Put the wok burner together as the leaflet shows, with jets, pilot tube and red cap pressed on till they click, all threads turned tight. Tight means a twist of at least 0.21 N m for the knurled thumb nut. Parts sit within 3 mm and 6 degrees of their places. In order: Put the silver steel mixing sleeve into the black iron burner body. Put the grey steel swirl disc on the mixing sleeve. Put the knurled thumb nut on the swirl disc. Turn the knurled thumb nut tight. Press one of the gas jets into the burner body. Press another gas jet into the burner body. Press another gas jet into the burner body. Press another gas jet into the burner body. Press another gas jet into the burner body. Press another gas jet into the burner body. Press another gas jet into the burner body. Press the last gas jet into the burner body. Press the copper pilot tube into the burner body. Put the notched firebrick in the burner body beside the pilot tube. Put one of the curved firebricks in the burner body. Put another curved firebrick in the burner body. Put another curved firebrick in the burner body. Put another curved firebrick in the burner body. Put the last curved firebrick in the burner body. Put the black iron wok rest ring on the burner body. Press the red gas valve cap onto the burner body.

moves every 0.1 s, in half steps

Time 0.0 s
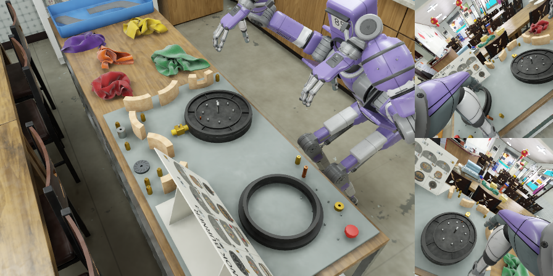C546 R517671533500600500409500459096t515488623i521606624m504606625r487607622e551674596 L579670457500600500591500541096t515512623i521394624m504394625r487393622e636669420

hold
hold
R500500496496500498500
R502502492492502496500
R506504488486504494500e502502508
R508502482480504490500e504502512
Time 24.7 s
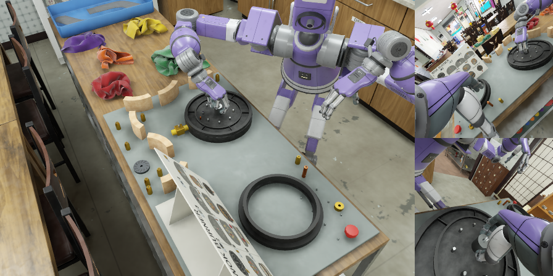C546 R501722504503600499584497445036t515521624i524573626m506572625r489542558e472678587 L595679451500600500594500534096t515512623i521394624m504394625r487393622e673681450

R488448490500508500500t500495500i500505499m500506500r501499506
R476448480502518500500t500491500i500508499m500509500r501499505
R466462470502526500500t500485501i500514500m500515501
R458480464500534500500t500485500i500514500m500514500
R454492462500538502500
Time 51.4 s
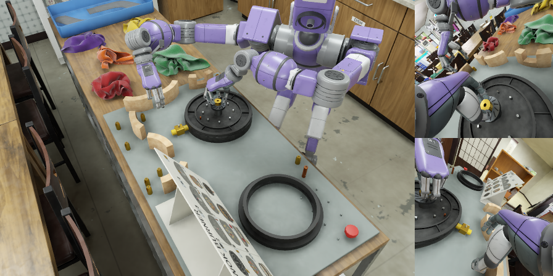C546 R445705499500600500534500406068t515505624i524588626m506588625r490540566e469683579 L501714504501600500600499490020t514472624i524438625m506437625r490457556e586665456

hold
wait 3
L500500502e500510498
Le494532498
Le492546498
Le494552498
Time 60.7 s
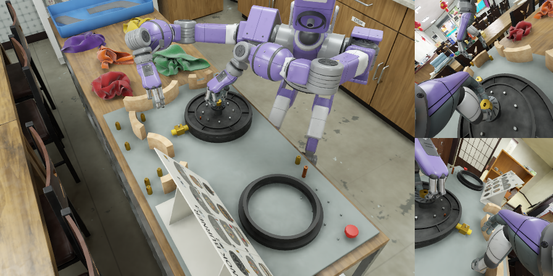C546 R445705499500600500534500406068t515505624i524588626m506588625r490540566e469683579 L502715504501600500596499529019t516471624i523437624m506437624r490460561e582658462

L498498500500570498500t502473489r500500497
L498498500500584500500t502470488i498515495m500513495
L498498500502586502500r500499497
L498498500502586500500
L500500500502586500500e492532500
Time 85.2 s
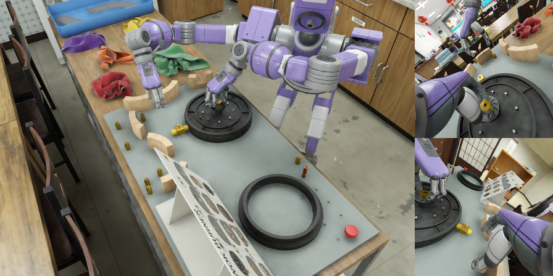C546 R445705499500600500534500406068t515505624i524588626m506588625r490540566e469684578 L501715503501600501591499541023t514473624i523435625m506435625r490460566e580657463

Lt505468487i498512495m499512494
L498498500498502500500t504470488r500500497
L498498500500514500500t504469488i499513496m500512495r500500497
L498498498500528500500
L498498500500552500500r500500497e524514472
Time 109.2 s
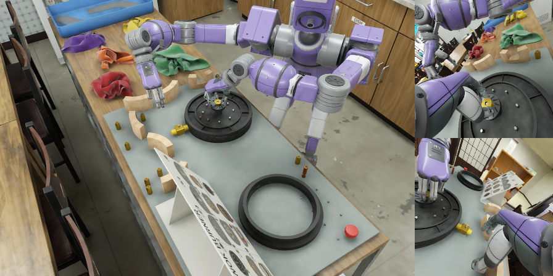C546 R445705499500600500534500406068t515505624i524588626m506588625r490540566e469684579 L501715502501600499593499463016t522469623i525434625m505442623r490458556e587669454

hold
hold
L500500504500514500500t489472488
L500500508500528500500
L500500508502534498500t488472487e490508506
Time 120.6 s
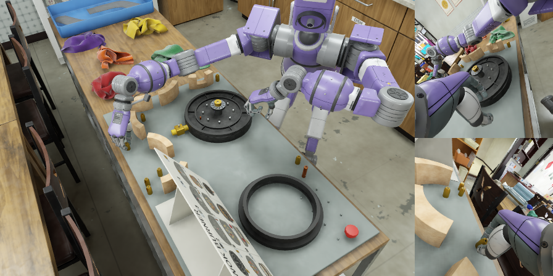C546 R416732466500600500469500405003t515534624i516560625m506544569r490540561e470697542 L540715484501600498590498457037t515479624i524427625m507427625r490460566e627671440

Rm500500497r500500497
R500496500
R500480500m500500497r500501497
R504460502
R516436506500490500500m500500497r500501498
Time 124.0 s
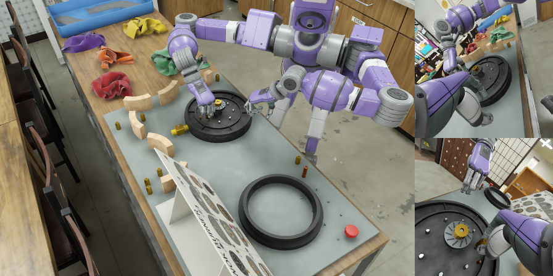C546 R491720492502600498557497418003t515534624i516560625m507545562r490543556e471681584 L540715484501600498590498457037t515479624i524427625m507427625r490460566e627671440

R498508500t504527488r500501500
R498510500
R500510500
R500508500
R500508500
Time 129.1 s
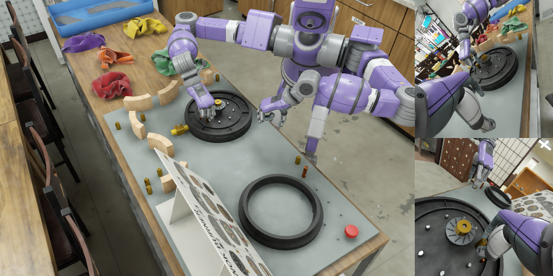C546 R491724492502600498557497418008t515532624i516564625m507545563r490543556e471680585 L549715472501600499597499475035t515489624i515420625m506457574r490460566e641671440

R496460502500502500500t500493500m500501503r500498504 L530500458500478500500t500489500i500507500
R478448506500508500500t500491500i500505500m500498507r500497506 L528500458500478500500t500492500i500505500
R454446512502514502500t500495500m500498508r500498506 L528502460500478500500t500501500
R434462519506524502500i500501501r500499505e508476518 L530502460500478500500t501491498i502514497m500500498r500500498
R420482523506534502500t500500501m500500504r500500504e512472522 L530502460500478500500t500498500i500502500m500499500r500499500
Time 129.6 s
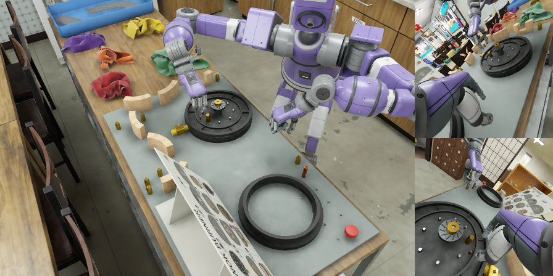C546 R482712495501600499547499412018t515523624i516570625m507543572r490540563e472675588 L557715461501600499600499497020t515479624i516431625m506457574r490460566e653672443

R416494523506536504500e514468524 L528500460500478500500t501490498i501508498m500500499r500500499
R412498523508538504500 L530500458500478500500t500502501i499495502m500500501r500500501
R412502519508538502500 L530504458500478500500t499502501
R410502515508538502500 L528508460500478500500t499504501i499495501m500500501
R412500511508536502500 L526512462500478500500
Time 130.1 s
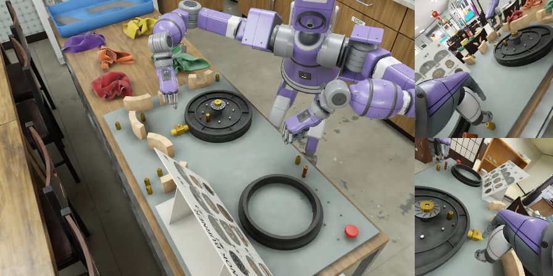C546 R458711500500600505513505401018t515524625i516569626m507543573r490540566e474671591 L565716450500600500598500518017t515476624i516431626m506457574r490460566e663673446

R410500507506536502500 L526514466500480500500e528502512
R412500501506536502500 L518514474500486500500
R410500497508538502500 L510514484498492500500
R406502491508538500500 L506514492
R408502485508538500500 L502510496
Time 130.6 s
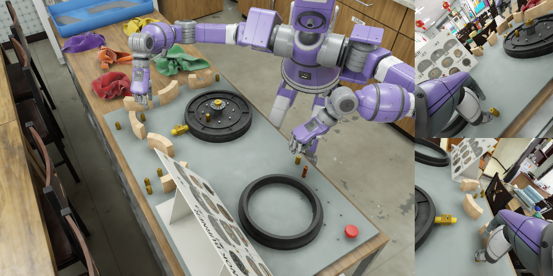C546 R433711501504599511478512403018t515524625i516569626m507543574r490540566e469686578 L570720444500600499596500529018t515476624i515430625m506457574r490460566e668675448

R412500479508538500500
R412500477508538500500 L500502500
R412506477508536500500
R416514477506536500500
R430526479506532500500
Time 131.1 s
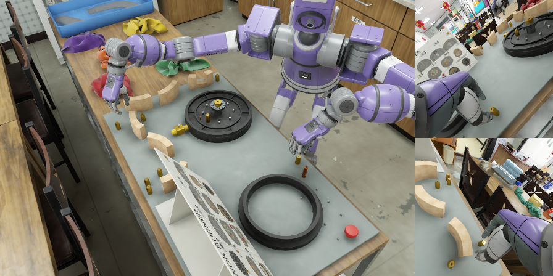C546 R409713495511598515447519418018t515524625i516569626m507543574r490540566e467689552 L570721444500600499596500529018t515476624i515430625m506457574r490460566e668675448

R448536486504524500500
R470534492502514502500
R486526496
R494518498
R498512498500500502500
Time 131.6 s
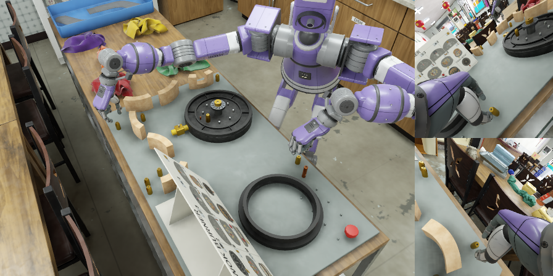C546 R402721494514598516437521425018t515524625i516569626m507543574r490540566e468687544 L570721444500600499596500529018t515476624i515430625m506457574r490460566e668675448

hold
hold
hold
hold
L500512500502498500500
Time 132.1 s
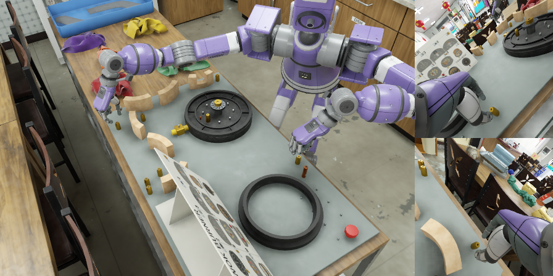C546 R402722493513598516437521425018t515524625i516569626m507543574r490540566e468688544 L570721444500600499596500529018t515476624i515430625m506457574r490460566e668675448

L500526500
L502538500
L500544500t500497500i500502500
L500540500t500495500i500504500
L500526500
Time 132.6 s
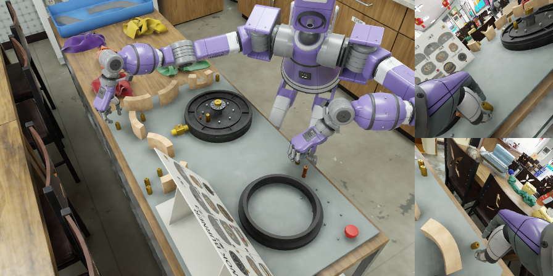C546 R402722493513598516437521425018t515524625i516569626m507543574r490540566e468688544 L570731444500600500596499530014t515473624i516432625m506457574r490460566e668680448

L500512500t500496500i500504500
L500504500t500496500i500504500
Li500504500
Lt500496500i500504500
Lt500496500i500505500
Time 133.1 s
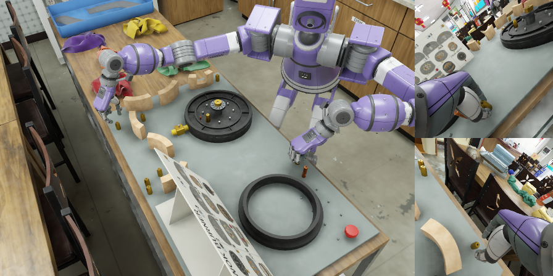C546 R402722493513598516437521425018t515524625i516569626m507543574r490540566e468688544 L570732444500600500596500530006t515468624i516437626m506457574r490460566e668680448

Lt500496500i500505500
Lt500491497i501509497m500500499r500500499
Lt502481493i503519493m500500497r500500497
Lt503472488i505526488
Lm500500497r500500497
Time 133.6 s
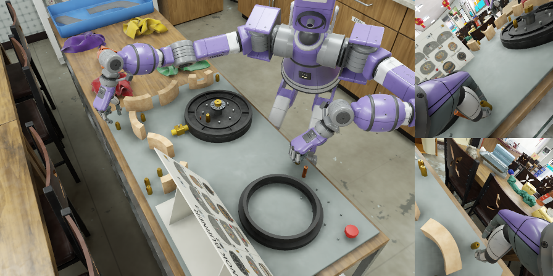C546 R402722493513598516437521425018t515524625i516569626m507543574r490540566e468688544 L570732444500600500596500530003t515466624i516440625m506456572r490460563e668680448

Lt503473489i505527488m500500497r500500497
Lm500500497
L500498500m500500497r500500497
L498482502
L494464506m500500497r500499497
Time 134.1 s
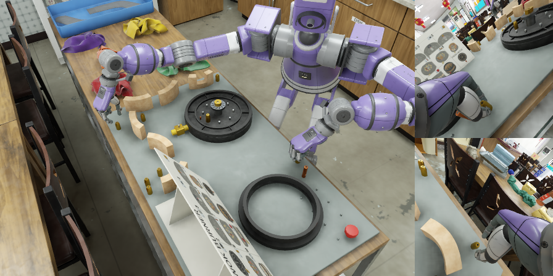C546 R402722493513598516437521425018t515524625i516569626m507543574r490540566e468688544 L570729444500600500596500530003t515466624i516440625m506456568r490460559e668680448

L472458526e470476486
L446458548500502500500e438468475
L429466561500504500500m500500497r500499498
L423474567500506500500
L421482571500506500500
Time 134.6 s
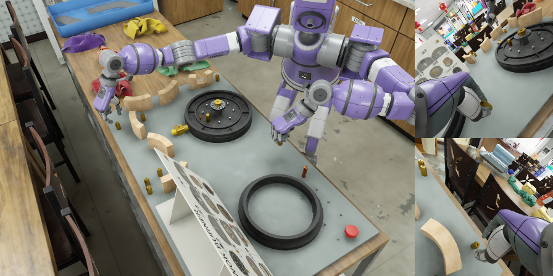C546 R402722493513598516437521425018t515524625i516569626m507543574r490540566e468688544 L553720459501600500596499526003t515466624i516440625m506456564r490458556e651674442

L421482571500506502500m500499499r500499499e396478487
L421484571500506502500e396478495
L421486571500506500500e390484503
L419486573500506500500e390484511
L421488571500506500500e396484519
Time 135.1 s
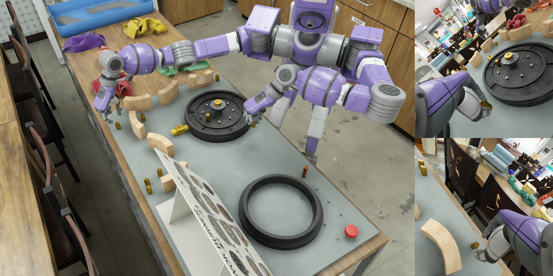C546 R402722493513598516437521425018t515524625i516569626m507543574r490540566e468688544 L531716478501600500598499521004t515466624i516440625m506455563r490457555e621668441

L421490571500506502500e398488527
L425496567500506502500e408494531
L438502555e424496531
L456510542500502500500
L474514524
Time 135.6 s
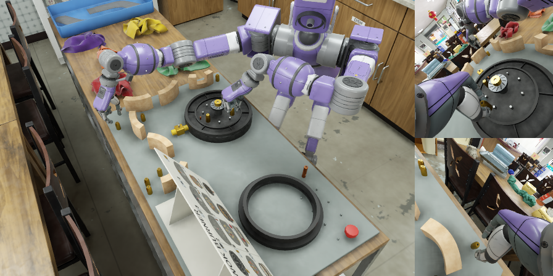C546 R402722493513598516437521425018t515524625i516569626m507543574r490540566e469688544 L514717493501600500599499517004t515466624i516440625m506455563r490457555e597667448

L486516512500502502500t504473489
L494514504
L498510500
hold
L502502500
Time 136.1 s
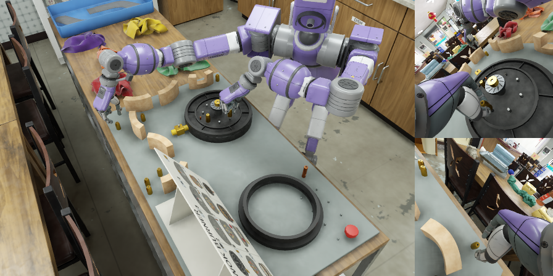C546 R402722493513598516437521425018t515524625i516569626m507543574r490540566e468688544 L513719494500600500599500516004t515466624i516440625m506455563r490457555e595669449

hold
L500500500
hold
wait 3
L502504500498500504500
L502508500
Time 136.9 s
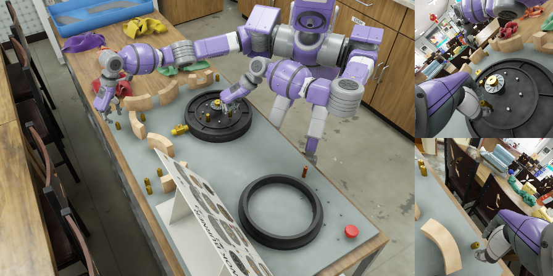C546 R402722493513598516437521425018t515524625i516569626m507543574r490540566e468688544 L513720494499600499599502516004t515466624i516440625m506455563r490457555e596669449

L500510500
L500510500
L500508500
L500508500
L500508500
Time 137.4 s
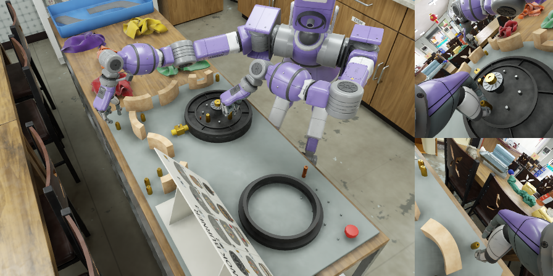C546 R402722493513598516437521425018t515524625i516569626m507543574r490540566e468688544 L513722494498600499599502516004t515466624i516440625m506455563r490457555e596671449

L500510500500500502500
L500510500t505473489
L500506500
L500502500
L500502500
hold
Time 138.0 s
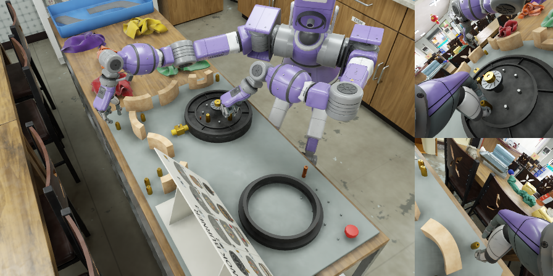C546 R402722493513598516437521425018t515524625i516569626m507543574r490540566e468688544 L513724494498600499599503516004t516466624i516440625m506455563r490457555e596672449

hold
L500510500t506461479i508537478r500500501
L500520500t507455472i509543471
L500528500t508454471i510544470
L500532500t506454472
L498532500r500500499
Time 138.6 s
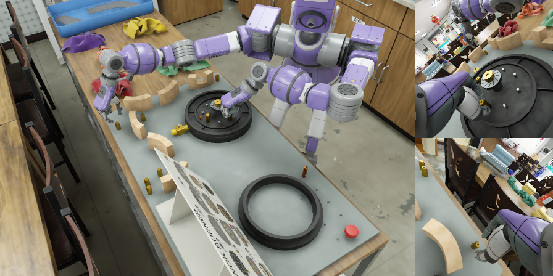C546 R402721493513598516437520425018t515524625i516569626m507543574r490540566e469688544 L513725494496600499599504516002t515464623i515439625m506455563r490457556e596673448

L498528498
L498514498e498494502
L496500498e498488502
L496494498
L496492498
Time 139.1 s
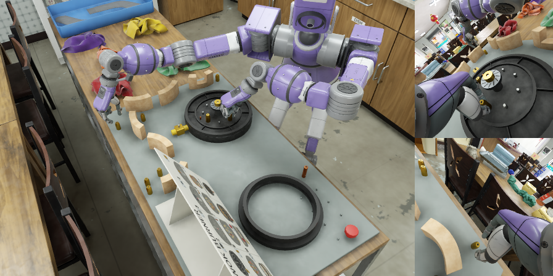C546 R402722493513598516437521425018t515524625i516569626m507543574r490540566e468688544 L513725494498600499599502516002t515464623i515439625m506455563r490457555e596672449

L496492500
R500500500
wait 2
R500512500 Lt503475489i505526489
R500524500 L496494498t500501500i500501500
R500536500 Li500499500
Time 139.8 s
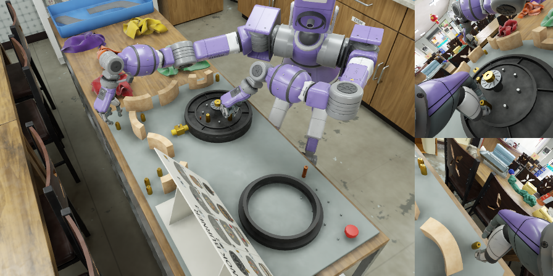C546 R402724493513598516437521425018t515524625i516569626m507543574r490540566e469689544 L513725494498600499599502516004t515466624i515439625m506455563r490457555e596672449

R500542500t500504500i500496500 Lt500500499i500498500
R500538500t500506500i500494500 L500496500t500500499i500497500
R500526498t500506500i500494500 L500494500t500500499i500497500
R500512498t500506500i500494500 L500480500t500507500i500494500m500502503r500501504
Rt499505500i500494500 L504462498t500508500i500496500m500502505r500501505
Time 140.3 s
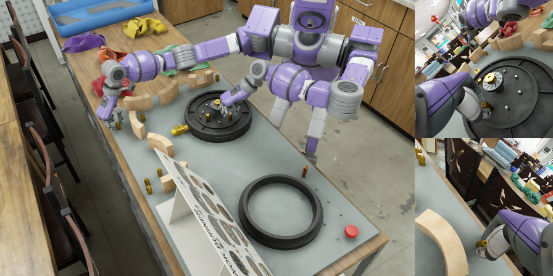C546 R402732493513598516437521425008t515530625i516563626m507543574r490540566e469693545 L513722494498600499599503516010t515470624i515434625m506455563r490457556e596670449

Rt499505500i500494500 L522448482500498498500t500506500i500498500m500502508r500501505
Rt500506498i501493498 L542444462t500502500m500500506r500501506
Rt502517494i503484494m500500498r500500498 L560456447500496500500m500499506r500501505e578476471
Rt504526489i505475488m500500497r500500497 L575468435500494500500t500499501r500501504e596484469
Rt504528488i505473487 L583476429500494498500m500500502r500501502e604494471
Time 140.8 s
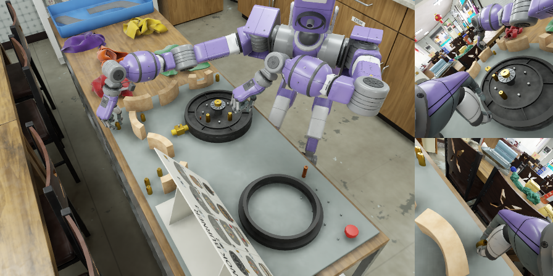C546 R402732493513598516437521425004t515533624i516560626m507544572r490541564e469693545 L526710483498600499598503520016t515475624i516432625m507457573r490459565e612664443

Rt504528488i505472487m500500497r500500497 L583480429500494498500m500500501e608498481
Rm500500497r500500497 L583484429502494498500r500500501
Rm500500497 L581486429502494498500
Rt504527489m500500497r500501497 L583488427500494498500
L581488429500494498500
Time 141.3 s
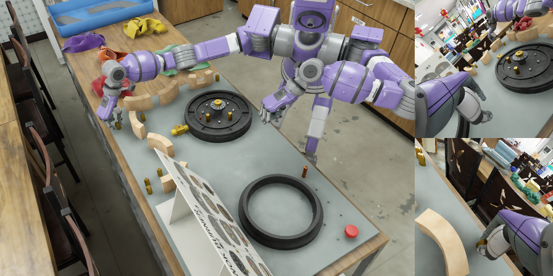C546 R402732493513598516437521425003t515534624i516560626m507544568r490541560e469693545 L549705463498600499597502525015t515474625i516432625m507457574r490460566e643666441

Rm500500497r500501497 L583488427500494498500e600508519
L583488427500494498500e596508525
Rm500500497r500501498 L581490429500494498500e586514529
L583492429500494498500e580516531
L579496431502494498500e570514533
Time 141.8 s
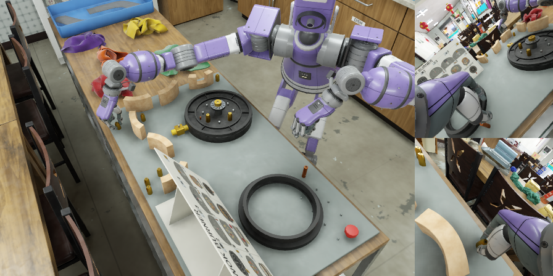C546 R402732493513598516437521425003t515534624i516560626m507544564r490542557e469693545 L572702444499600499595501531015t515474625i516432625m507457574r490460566e669670449

Rm500501499r500501499 L573502437502494498500e558514532
L556512450500496498500e540512524
L536518468
L516512486
hold
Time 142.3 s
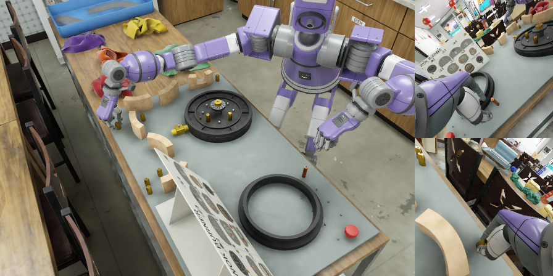C546 R402732493513598516437521425004t515534624i516560626m507545563r490543556e469693545 L585704433500600500594500533015t515474625i516432625m507457574r490460566e679673455

hold
hold
R500480500
R502458500
R508434502
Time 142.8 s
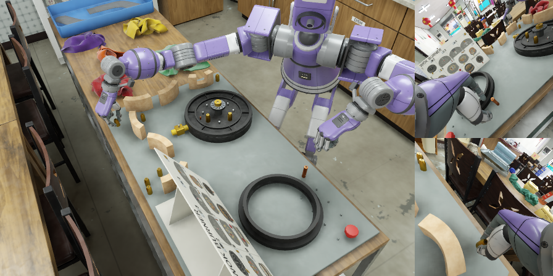C546 R402726493513598516437521425004t515534624i516560626m507545563r490543556e469691545 L585705433500600500594500533015t515474625i516432625m507457574r490460566e679673455

R520418502502498500500
R544420504e494484532
R570436507500496498500e494500556
R590464509500496498500 L500500500
R604484509500496498500
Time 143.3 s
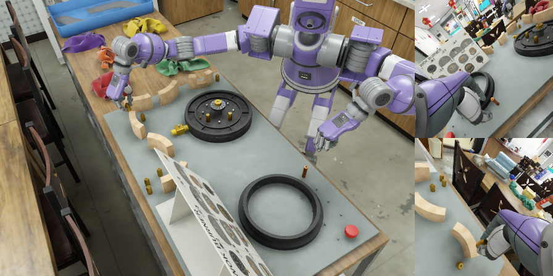C546 R419709495512598517439520424004t515534624i516560626m507545563r490543556e467690556 L585705433500600500594500533015t515474625i516432625m507457574r490460566e679673455

R606498511500494498500
R608502511t505527489
R608502509500496496500
R608500509500494496500
R608500509
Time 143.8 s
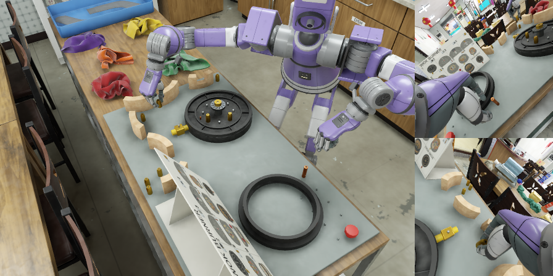C546 R449709498511598517442521421004t516534624i516560626m507545563r490543556e469688575 L585705433500600500594500533015t515474625i516432625m507457574r490460566e679673455

R608502511500496498500
R608502511500496498500
R608502509500496496500
R604508507498496496500
R598518509498496498500
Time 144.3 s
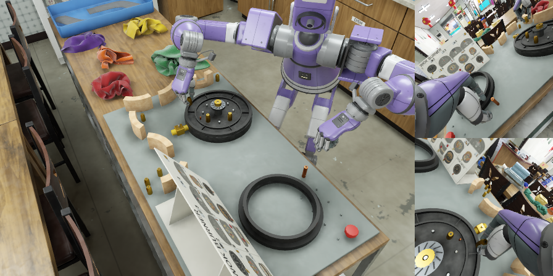C546 R477711501511598517445520419004t516534624i516560626m507545563r490543556e471681583 L585705433500600500594500533015t515474625i516432625m507457574r490460566e679673455

R576530509500496498500
R548538504
R522534500
R508528500
R502518500
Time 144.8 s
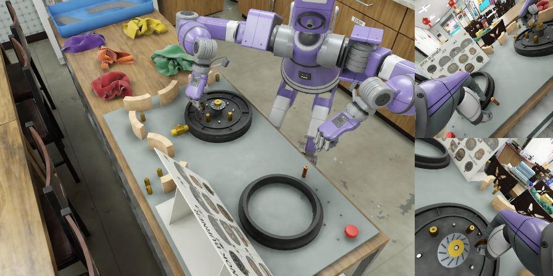C546 R486719503511598518446521418004t516534624i516560626m507545563r490543556e471678586 L585705433500600500594500533015t515474625i516432625m507457574r490460566e679673455

R500510500
hold
hold
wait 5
R502502500494500502500
R504506502486500508500e518448534
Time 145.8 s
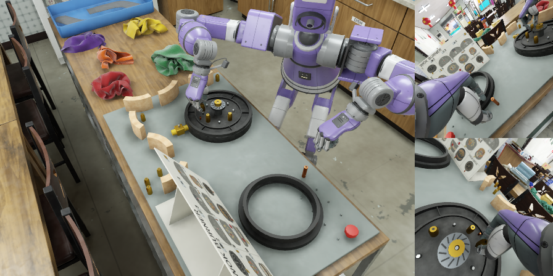C546 R486720502511598516446519418004t516534624i516560626m507545563r490543556e472675587 L585705433500600500594500533015t515474625i516432625m507457574r490460566e679673455

R504506504484500510500
R502506502
R500508500
R500510500
R500510500t506527489
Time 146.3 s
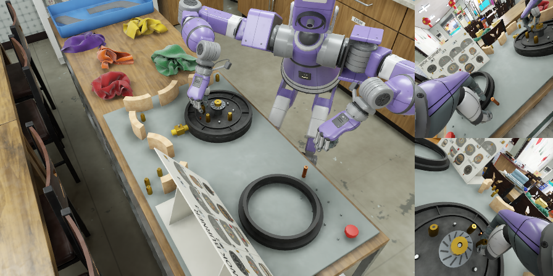C546 R487722503507599509446511417004t516534624i516560626m507545563r490543556e475668592 L585705433500600500594500533015t515474625i516432625m507457574r490460566e679673455

R500508500
R500508500
R502510500
R502508500
hold
